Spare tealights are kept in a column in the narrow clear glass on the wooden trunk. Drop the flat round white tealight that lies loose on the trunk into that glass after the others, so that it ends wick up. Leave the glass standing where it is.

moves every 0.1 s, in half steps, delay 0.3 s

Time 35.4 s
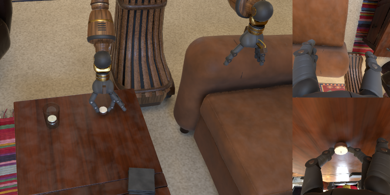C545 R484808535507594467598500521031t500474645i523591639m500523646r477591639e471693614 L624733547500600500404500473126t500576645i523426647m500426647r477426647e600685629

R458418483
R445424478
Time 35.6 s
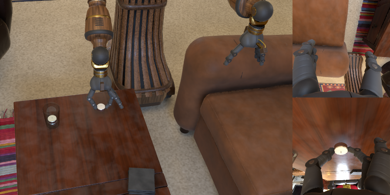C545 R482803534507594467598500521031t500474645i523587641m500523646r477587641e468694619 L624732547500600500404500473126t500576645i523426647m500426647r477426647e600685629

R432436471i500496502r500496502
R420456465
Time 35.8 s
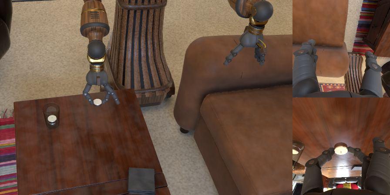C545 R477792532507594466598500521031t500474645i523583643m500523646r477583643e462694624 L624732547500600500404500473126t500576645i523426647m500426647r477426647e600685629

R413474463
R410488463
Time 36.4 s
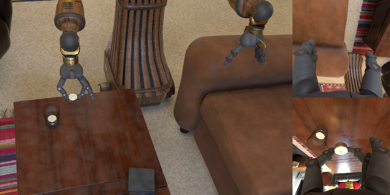C545 R451779521507594467598500521031t500474645i523578645m500523646r477578645e443688620 L623732547500600500404500473126t500576645i523426647m500426647r477426647e600685629

R456516481
R473516489
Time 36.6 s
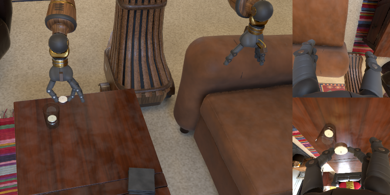C545 R442779517507594466598500521031t500474645i523578645m500523646r477578645e440686614 L623732547500600500404500473126t500576645i523426647m500426647r477426647e600685629

R486516496
hold
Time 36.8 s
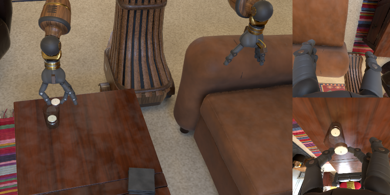C545 R437780515508594466598500521031t500474645i523578645m500523646r477578645e439684609 L623732547500600500404500473126t500576645i523426647m500426647r477426647e600686629

R500502500
hold
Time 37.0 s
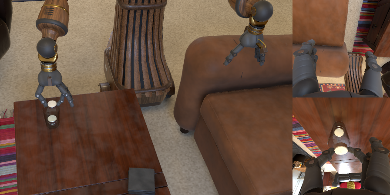C545 R434783514508594466598500521031t500474645i523578645m500523646r477578645e440683606 L624732547500600500404500473126t500576645i523426647m500426647r477426647e600686629

hold
Rt500493500i500499500m500503500r500499500
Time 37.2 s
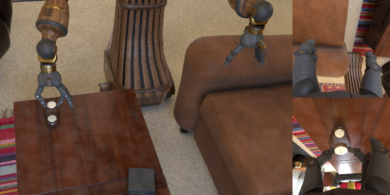C545 R433784514507594466598500521031t500474645i523578645m500523646r477578645e441682604 L624732547500600500404500473126t500576645i523426647m500426647r477426647e600686629

Rt500492501m500506501
Rt500492501
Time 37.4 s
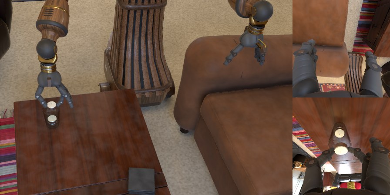C545 R433784514507594466598500521031t500474645i523578645m500523646r477578645e441682604 L623732547500600500404500473126t500576645i523426647m500426647r477426647e600686629

Rt500492501m500506501
Rt500492501m500506501
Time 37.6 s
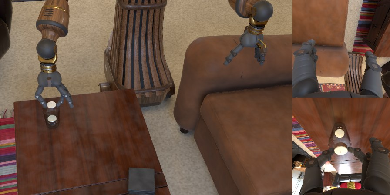C545 R433784514507594466598500521034t500472645i523577645m500524646r477577645e441682604 L623732547500600500404500473126t500576645i523426647m500426647r477426647e600686629

Rt500491501m500506501
Rt500491500m500506500
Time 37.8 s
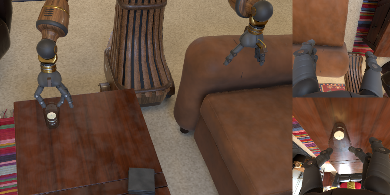C545 R433784514507594466598500521043t500467646i523577645m500528647r477577645e441683604 L623732547500600500404500473126t500576645i523426647m500426647r477426647e600685629

Rt500493500m500505500
Rt500494499m500505500
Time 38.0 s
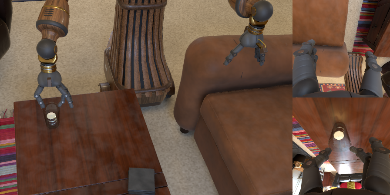C545 R433784514507594466598500521051t500463646i523577645m500531648r477577645e441683604 L623732547500600500404500473126t500576645i523426647m500426647r477426647e600685629

Rt500494499m500505500
Rt500493499m500504500
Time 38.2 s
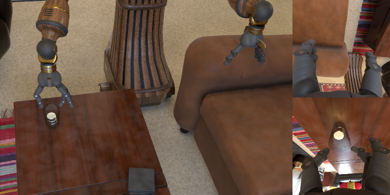C545 R433784514507594466598500521057t500459646i523577645m500534648r477577645e441683604 L623732547500600500404500473126t500576645i523426647m500426647r477426647e600685629

Rt500496499m500504500
R500496500t500494500i500520488m500512499r500520488
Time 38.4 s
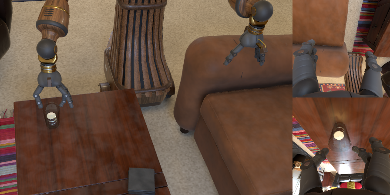C545 R433784514507594466598500521064t500456646i523577645m500537648r477577645e441683604 L623732547500600500404500473126t500576645i523426647m500426647r477426647e600685629

R500478503t500489500m500518499
R501458507i500517489r500517489
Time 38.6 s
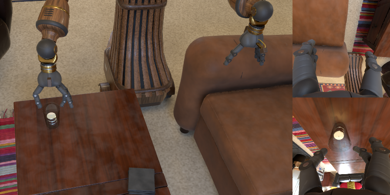C545 R433784514507594466598500521070t500452645i523577645m500540648r477577645e441683604 L623732547500600500404500473126t500576645i523426647m500426647r477426647e600685629

R505442522i500510493r500510493
R513436538i500507495r500507495
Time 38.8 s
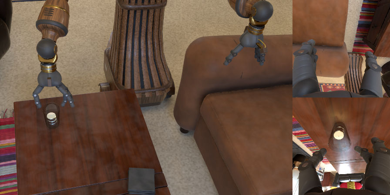C545 R434783514507594467598500521079t500449645i523587640m500546648r477587640e441683605 L623732547500600500404500473126t500576645i523426647m500426647r477426647e600685629

R518446553
R520460559
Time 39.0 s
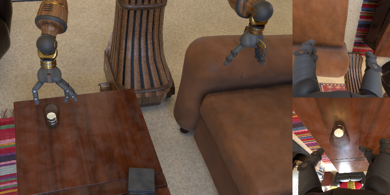C545 R434777515507594466598500521097t500442645i523597634m500556647r477597634e437683609 L623733547500600500404500473126t500576645i523426647m500426647r477426647e600685629

R519474552
R513484538i500501499r500501499
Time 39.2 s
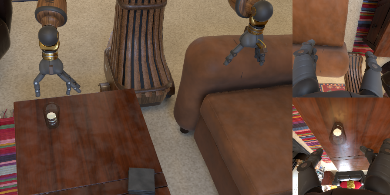C545 R435770520507594466598500521099t500441645i523602630m500558647r477602630e432682616 L623732547500600500404500473126t500576645i523426647m500426647r477426647e600685629

R507494521
R502498506
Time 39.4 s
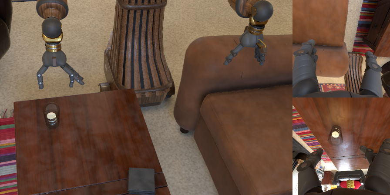C545 R437767525507594466598500521099t500441645i523602630m500558647r477602630e427681624 L623732547500600500404500473126t500576645i523426647m500426647r477426647e600685629

hold
hold
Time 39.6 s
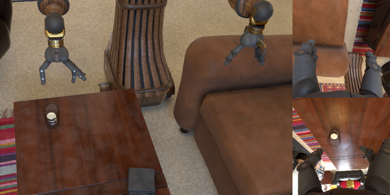C545 R439765530507594466598500521099t500441645i523602630m500558647r477602630e424680629 L624732547500600500404500473126t500576645i523426647m500426647r477426647e600685629

hold
hold
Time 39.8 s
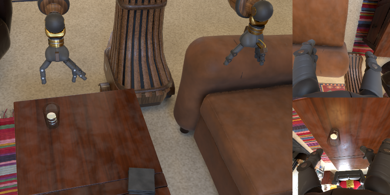C545 R439765530507594466598500521099t500441645i523601630m500558647r477601630e424679629 L624732547500600500404500473126t500576645i523426647m500426647r477426647e600685629

hold
hold
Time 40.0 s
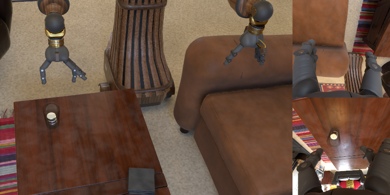C545 R439765530507594466598500521100t500441645i523601630m500558647r477601630e424679629 L624732547500600500404500473126t500576645i523426647m500426647r477426647e600685629

hold
hold
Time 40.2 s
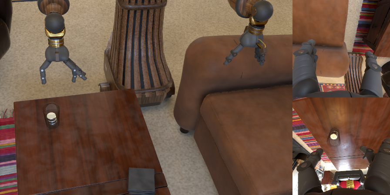C545 R439765530507594466598500521100t500441645i523601630m500558647r477601630e424679629 L623732547500600500404500473126t500576645i523426647m500426647r477426647e600685629

hold
hold
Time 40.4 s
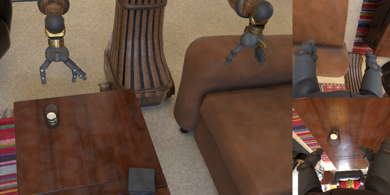C545 R439765530507594466598500521100t500441645i523601630m500558647r477601630e424679629 L623732547500600500404500473126t500576645i523426647m500426647r477426647e600685629

hold
hold
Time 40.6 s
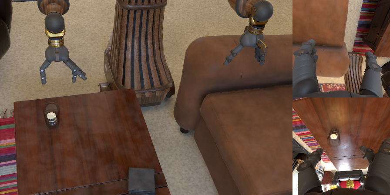C545 R439765530507594466598500521100t500441645i523601630m500558647r477601630e424679629 L623732547500600500404500473126t500576645i523426647m500426647r477426647e600685629

hold
hold
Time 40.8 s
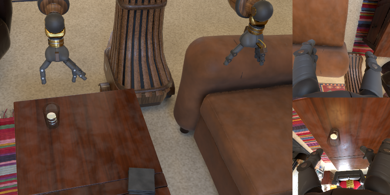C545 R439765530507594466598500521100t500441645i523601630m500558647r477601630e424679629 L623732547500600500404500473126t500576645i523426647m500426647r477426647e600685629

hold
hold
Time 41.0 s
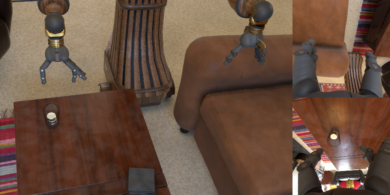C545 R439765530507594466598500521100t500441645i523601630m500558647r477601630e424679629 L623732547500600500404500473126t500576645i523426647m500426647r477426647e600685629

done
